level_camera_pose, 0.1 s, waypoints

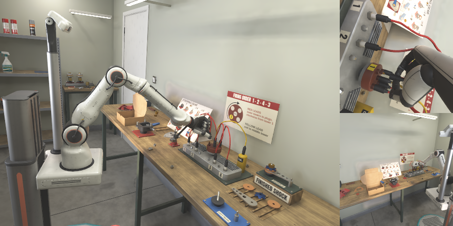R 308 502 1303, 88 47 -10, 11 0 99, 2, tips 23 49 154, 26 81 156, 9 64 89, -14 60 80, -31 59 73. Base. Camera 681, 2 27 96, 100 -8 0
R577626576588547490511500599002t500500500i500500500m500500500r500500500l500500500 B500500500

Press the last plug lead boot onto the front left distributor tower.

R577626576588547491511500599000t503518492i503483491l501500501
